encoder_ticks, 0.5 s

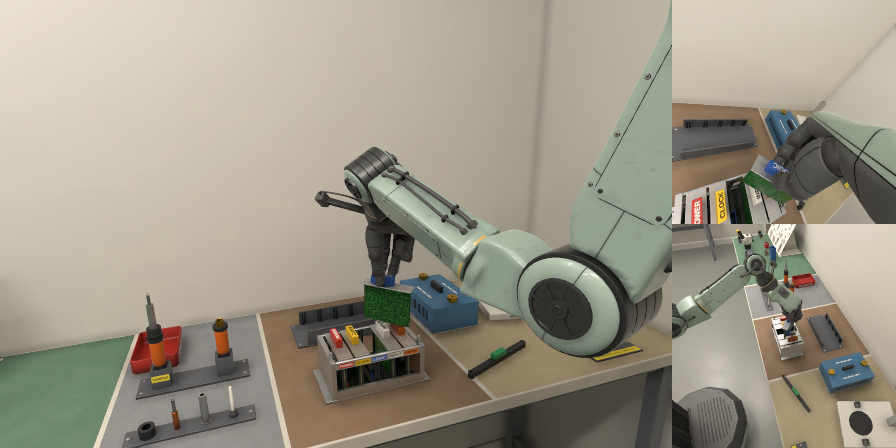R joints -11 13 99 -32 -88 60, 641 11 1025, 9 3 -100, 61 -79 4, 8, tips 19 40 149, 30 67 151, 9 68 150, -13 52 67. Torso joints 832. Base. Camera -46 387 1340, 90 -36 -26, -39 -92 -5
1918,2193,3169,1679,1048,2731,8,19,40,149,30,67,151,9,68,150,-13,52,67,832,0,0,2048

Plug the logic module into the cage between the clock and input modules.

1850,2333,2960,1584,820,3142,0,23,67,139,27,50,145,8,58,145,-13,52,67,832,0,0,2048
